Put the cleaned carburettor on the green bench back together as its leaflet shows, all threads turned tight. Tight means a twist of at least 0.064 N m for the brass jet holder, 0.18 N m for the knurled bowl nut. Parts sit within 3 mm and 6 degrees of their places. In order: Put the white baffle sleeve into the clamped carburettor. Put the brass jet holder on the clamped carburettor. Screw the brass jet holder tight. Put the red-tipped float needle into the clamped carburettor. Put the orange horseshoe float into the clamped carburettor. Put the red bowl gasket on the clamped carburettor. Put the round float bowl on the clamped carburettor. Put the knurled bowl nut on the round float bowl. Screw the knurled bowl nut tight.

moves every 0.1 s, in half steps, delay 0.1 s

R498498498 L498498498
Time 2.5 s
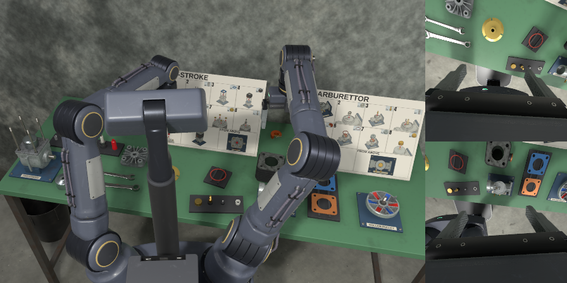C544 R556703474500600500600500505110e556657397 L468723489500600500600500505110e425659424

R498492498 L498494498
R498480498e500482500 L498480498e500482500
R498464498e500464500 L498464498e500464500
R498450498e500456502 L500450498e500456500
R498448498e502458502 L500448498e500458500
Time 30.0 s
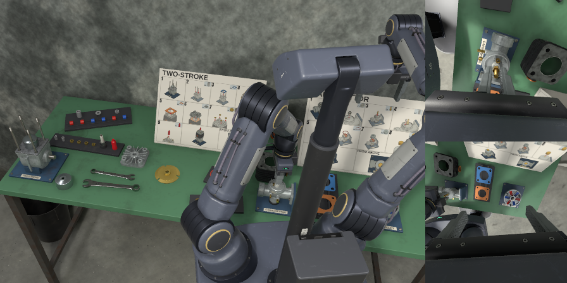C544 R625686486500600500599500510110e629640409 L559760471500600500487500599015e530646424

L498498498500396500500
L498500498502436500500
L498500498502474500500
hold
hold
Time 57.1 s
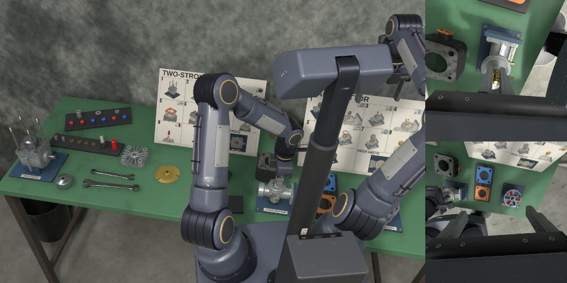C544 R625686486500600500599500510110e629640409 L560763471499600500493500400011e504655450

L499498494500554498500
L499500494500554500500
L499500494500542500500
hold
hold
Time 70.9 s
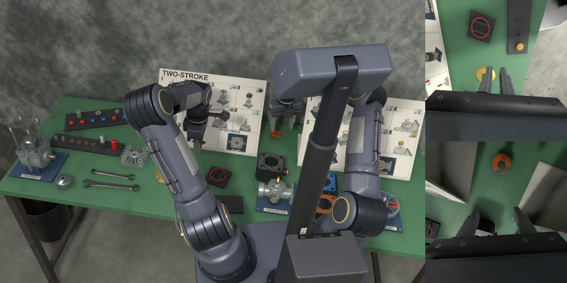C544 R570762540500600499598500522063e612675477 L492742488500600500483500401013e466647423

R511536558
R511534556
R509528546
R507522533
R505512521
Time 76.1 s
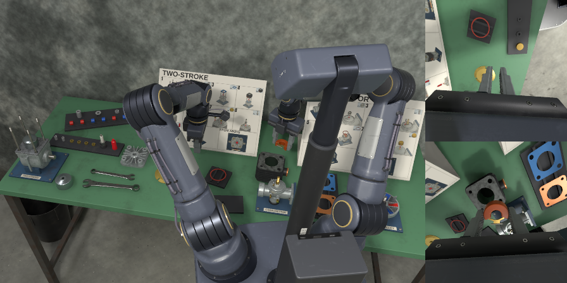C544 R564747498500600500575500434045e613650452 L492742488500600500483500401013e466647423

R482488396498602500500
R483502402500600500500
R487520415500592500500
R493540442500566502500e486496496
R496552471498540502500e481506519
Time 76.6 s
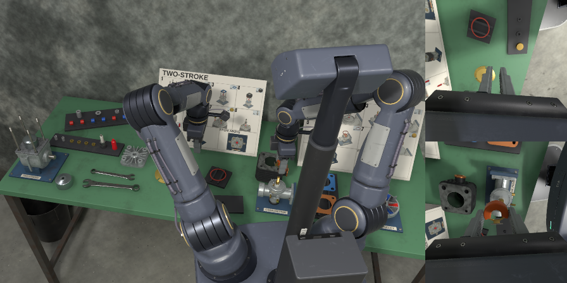C544 R559748473500600501496501400045e611642437 L492742488500600500483500401013e466647423

R500548490498518500500e478510527
R501538496
R500522498
R500512498
hold
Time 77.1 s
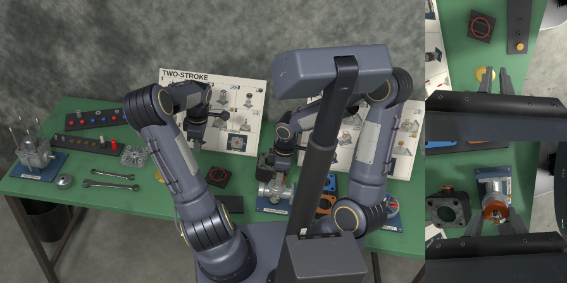C544 R559758471500600500484500401045e606643442 L492742488500600500483500401013e466647423

hold
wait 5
R502514500
R502528502
R502528502
R500518500
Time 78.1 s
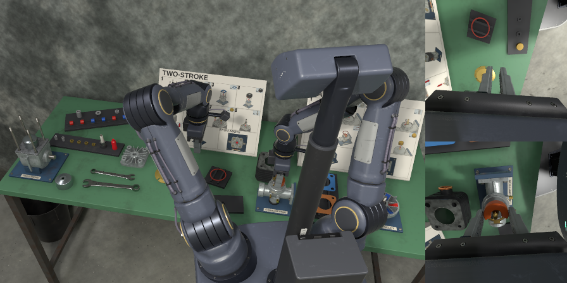C544 R559761471500600500485500401045e604644444 L492742488500600500483500401013e466647423

R501514496
R501512496
hold
R502502500502500500497
hold
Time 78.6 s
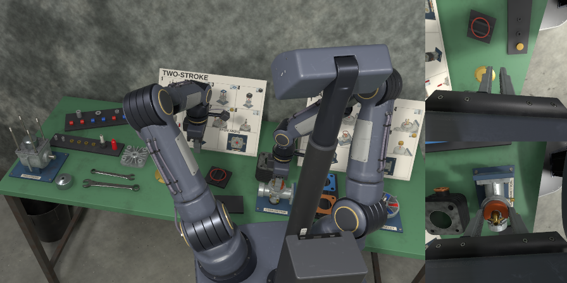C544 R559765471500600500485500401045e602645447 L492742488500600500483500401013e466647423

hold
hold
hold
R502502498500500500511
hold
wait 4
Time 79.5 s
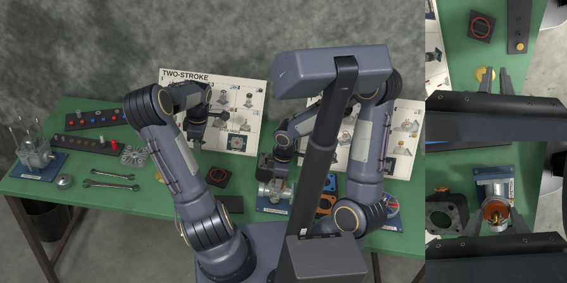C544 R559765471500600500485500401056e602646447 L492742488500600500483500401013e466648423

hold
hold
R500472500 L515522506500458500540
R500444498 L530546517500416500540
R507430497 L543566525500398500540
R515428496 L550580528502394500540
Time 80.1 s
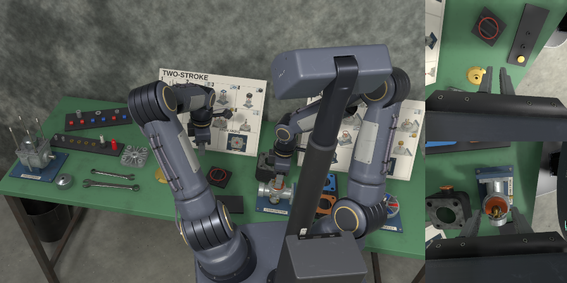C544 R560758471500600500485500401056e605644443 L496749491500600500523500403014e468649428

R543438497 L554588531502392500540
R574456493 L552582530500398500540
R595472491 L543564523500418500500
R601484490 L528542515502448500500
R603490488 L515524508502474500500
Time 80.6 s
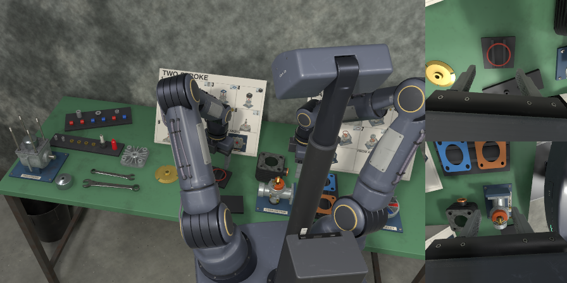C544 R576745470500600500485500401056e619640427 L508770498500600500589500454076e481656448

R603492488 L508512503
R605494490
R605494490 L500500498500500498500
R605494490
R605494490
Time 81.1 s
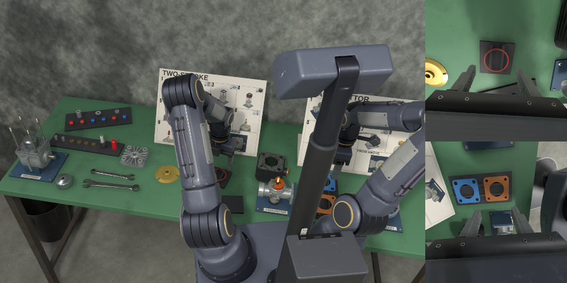C544 R604744468499600500485500401056e629641409 L510772499500600500592500461076e484658451

R603494492
R601494492
R580496492
R560496493
R531496497
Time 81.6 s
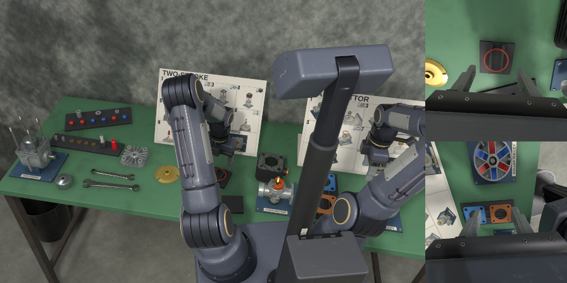C544 R629743466499600500485500401056e630641400 L510772499500600500592500461076e483658451

R511498498
hold
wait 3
R498498500
R496498499
hold
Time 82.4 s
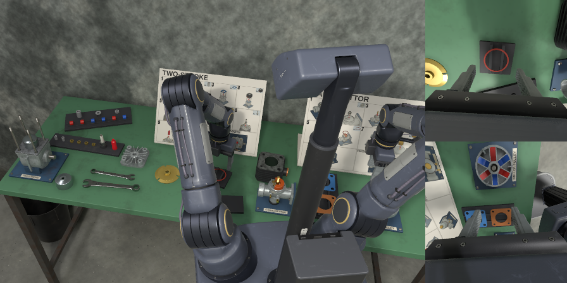C544 R632742466500600500485500401056e630641400 L510772499500600500592500461076e483658451

R498500498
hold
hold
L500518500
L500538500
L500550500
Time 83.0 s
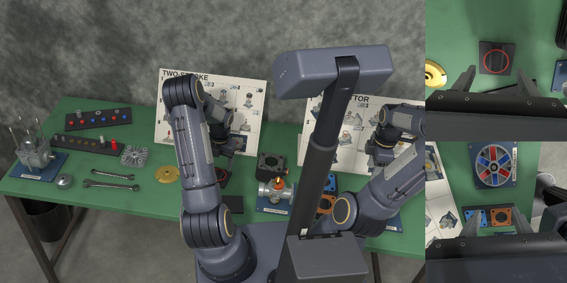C544 R632743466500600500485500401056e630641400 L510775499500600500592500461076e484658452

L500550498
L500540498
L498526498
Le497510508
L498502498
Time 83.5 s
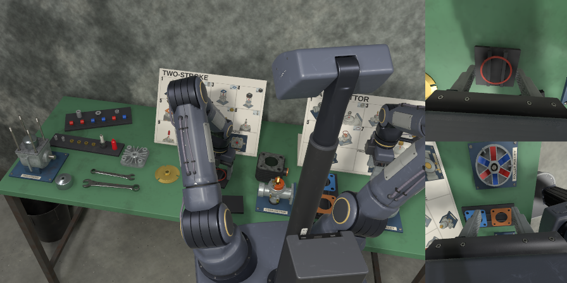C544 R632743466500600500485500401056e630641400 L510785499500600500592500461076e486664458

hold
L500500498
L500500498500500500483
hold
hold
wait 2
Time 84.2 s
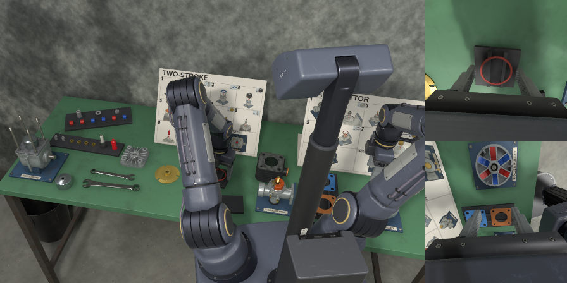C544 R632743466500600500485500401056e630641400 L510786499500600500592500461069e485665458

hold
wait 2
L500476498
L507452495
L523432485
L539422474
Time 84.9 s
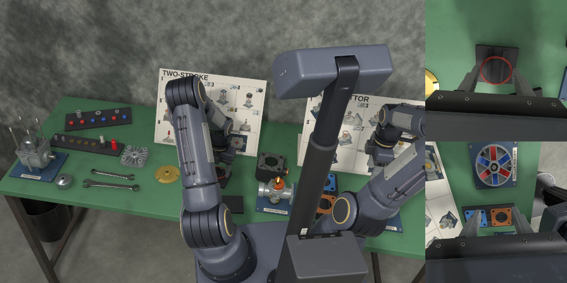C544 R632743466500600500485500401056e630641400 L511781499500600500592500461061e485662456

L556426464
L569436460
L578444456
L579452452
L583454450
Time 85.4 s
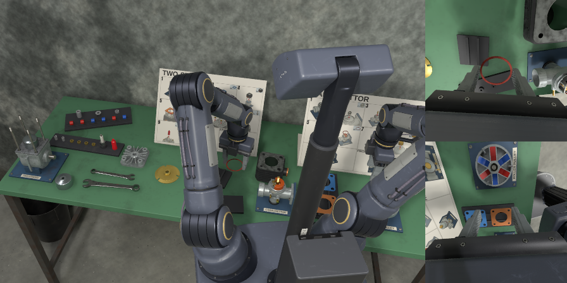C544 R632743466500600500485500401056e630641400 L526763490500600500592500461061e490652444

L583454450
L583456450
L581462450
L576476453
L571490459
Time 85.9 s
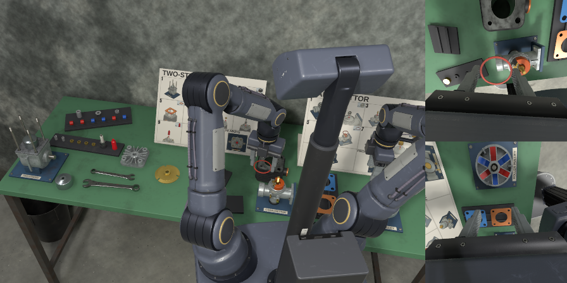C544 R632743466500600500485500401056e630641400 L548751477500600500592500461061e499646437

L547510471
L521524485
L505522495
L501512496
hold
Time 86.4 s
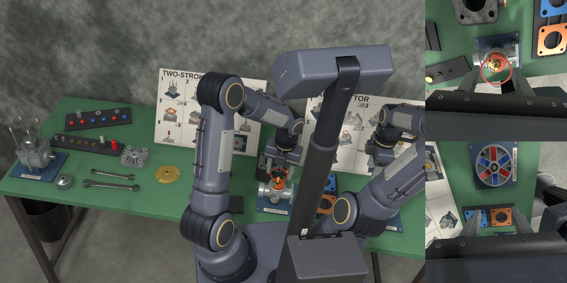C544 R632743466500600500485500401056e630641400 L559754471500600500592500461061e507647438

L498500498
hold
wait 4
L498520498
L498540498
L498542498
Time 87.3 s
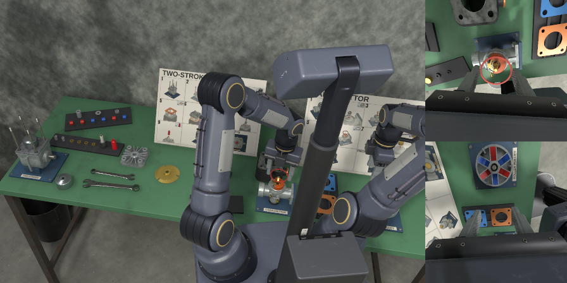C544 R632743466500600500485500401056e630641400 L560756471500600500592500461061e508648439

L498532498
L498524498
R498498498 L498520498
L498520498
L498518498
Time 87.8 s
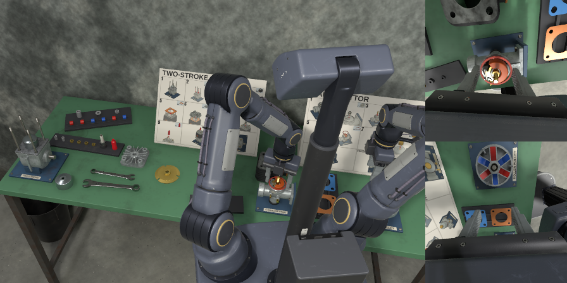C544 R632743466500600500485500401056e630641400 L560764471500600500592500461061e512651443

L498510498
hold
hold
L498500498500502500512
hold
L498500498500500500500
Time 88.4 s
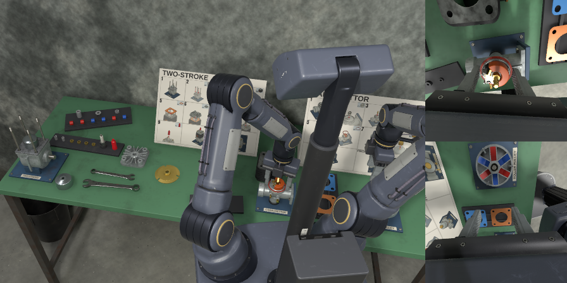C544 R632743466500600500485500401056e630641400 L559767471500600500592500460061e513652444

hold
hold
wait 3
L498470498
L498440498500500500504
L496422497
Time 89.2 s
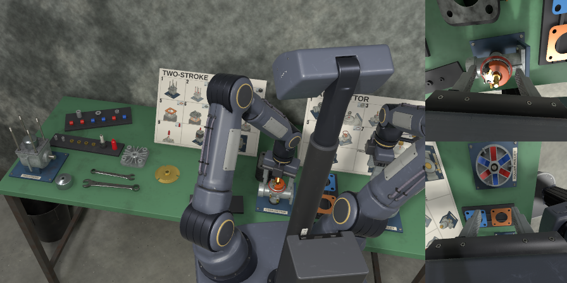C544 R632743466500600500485500401056e630641400 L559766471500600500592500460073e512651443

L488422498500498500500
L459436504502494500500
L424458506502492500500
L402480507502490500500
L392494507502488498500
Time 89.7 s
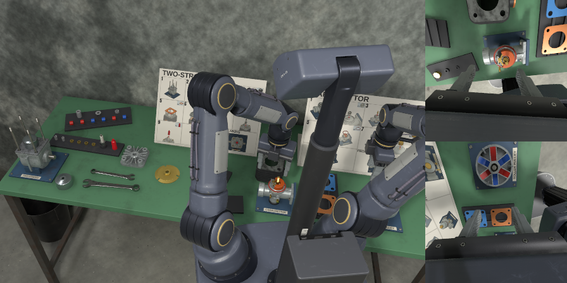C544 R632743466500600500485500401056e630641400 L551748472500600501593500464077e500644433

L390504507502486498500
L385506508502484500500
L387508508502484500500
L391508509502484500500
L387506508504482501500
